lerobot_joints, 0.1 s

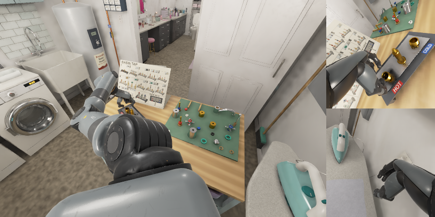R joints 12 46 -12 130 37 -86 30, 527 -237 1109, 0 0 -100, 98 18 0, 34, tips 17 21 123, 26 72 125, 6 72 125, -15 72 121. L joints -45 46 65 59 91 -76 -74, -21 784 964, -6 2 -100, -98 -16 5, 17, tips 17 -23 107, 26 -70 109, 6 -44 75, -13 -40 67. Torso joints 790. Base. Head 77 43. Camera 69 82 1551, 17 72 -68, 97 -23 0
{"right_j1.pos": 12.0, "right_j2.pos": 46.1, "right_j3.pos": -12.3, "right_j4.pos": 130.1, "right_j5.pos": 36.5, "right_j6.pos": -86.3, "right_j7.pos": 29.7, "right_grip.pos": 36, "right_thumb_x.pos": 16.6, "right_thumb_y.pos": 21.5, "right_thumb_z.pos": 123.4, "right_index_x.pos": 25.8, "right_index_y.pos": 72.1, "right_index_z.pos": 124.8, "right_middle_x.pos": 5.6, "right_middle_y.pos": 72.0, "right_middle_z.pos": 124.5, "right_ring_x.pos": -14.9, "right_ring_y.pos": 72.4, "right_ring_z.pos": 121.0, "left_j1.pos": -45.3, "left_j2.pos": 46.3, "left_j3.pos": 65.3, "left_j4.pos": 58.6, "left_j5.pos": 91.4, "left_j6.pos": -76.5, "left_j7.pos": -73.9, "left_grip.pos": 18, "left_thumb_x.pos": 17.4, "left_thumb_y.pos": -23.0, "left_thumb_z.pos": 107.5, "left_index_x.pos": 26.1, "left_index_y.pos": -69.9, "left_index_z.pos": 108.8, "left_middle_x.pos": 5.6, "left_middle_y.pos": -44.0, "left_middle_z.pos": 74.7, "left_ring_x.pos": -13.1, "left_ring_y.pos": -40.2, "left_ring_z.pos": 66.6, "t1.pos": 789.8, "forward.pos": 0.0, "left.pos": 0.0, "turn_left.pos": 0.0, "pan.pos": 76.7, "tilt.pos": 42.5}

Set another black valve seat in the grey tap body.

{"right_j1.pos": 12.0, "right_j2.pos": 46.1, "right_j3.pos": -12.2, "right_j4.pos": 130.1, "right_j5.pos": 36.6, "right_j6.pos": -86.3, "right_j7.pos": 29.7, "right_grip.pos": 36, "right_thumb_x.pos": 16.7, "right_thumb_y.pos": 21.2, "right_thumb_z.pos": 123.7, "right_index_x.pos": 25.9, "right_index_y.pos": 72.5, "right_index_z.pos": 124.8, "right_middle_x.pos": 5.6, "right_middle_y.pos": 72.2, "right_middle_z.pos": 124.1, "right_ring_x.pos": -15.0, "right_ring_y.pos": 72.5, "right_ring_z.pos": 121.0, "left_j1.pos": -47.4, "left_j2.pos": 44.7, "left_j3.pos": 66.0, "left_j4.pos": 65.4, "left_j5.pos": 91.7, "left_j6.pos": -77.4, "left_j7.pos": -70.5, "left_grip.pos": 18, "left_thumb_x.pos": 17.5, "left_thumb_y.pos": -22.9, "left_thumb_z.pos": 107.5, "left_index_x.pos": 26.0, "left_index_y.pos": -70.2, "left_index_z.pos": 108.7, "left_middle_x.pos": 5.6, "left_middle_y.pos": -44.1, "left_middle_z.pos": 74.0, "left_ring_x.pos": -13.2, "left_ring_y.pos": -40.2, "left_ring_z.pos": 66.7, "t1.pos": 789.8, "forward.pos": 0.0, "left.pos": 0.0, "turn_left.pos": 0.0, "pan.pos": 76.7, "tilt.pos": 42.5}
